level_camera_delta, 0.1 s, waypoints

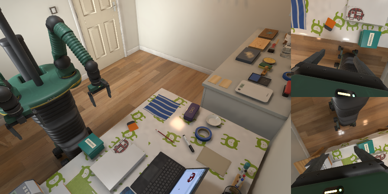R -662 709 564, 0 100 0, 73 0 68, 110. L -341 762 840, 0 100 0, -73 0 -68, 110. Base. Camera 1026, -4 67 74, 100 6 0

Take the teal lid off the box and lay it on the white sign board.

R502500500500500500500 L502501500500500500500 B505510496
